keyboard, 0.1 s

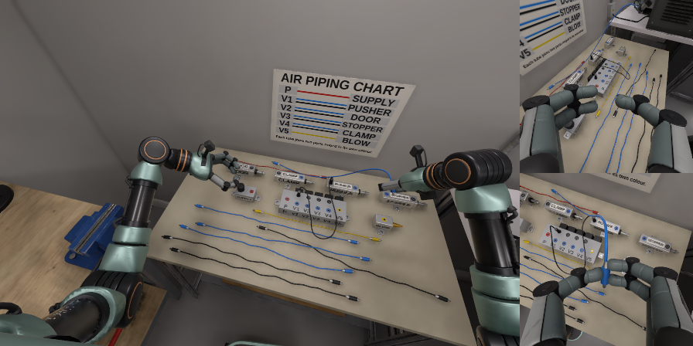R 373 503 391, -7 86 50, 99 -1 16, 4, tips 0 -12 129, 12 9 131, -12 9 131. L -63 503 437, 85 50 14, 17 0 -99, 22, tips 0 20 129, 12 -19 131, -12 -19 131. Base. Camera 770, 0 75 66, 100 0 0

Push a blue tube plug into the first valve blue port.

R> x4 B -4 9 -0.6
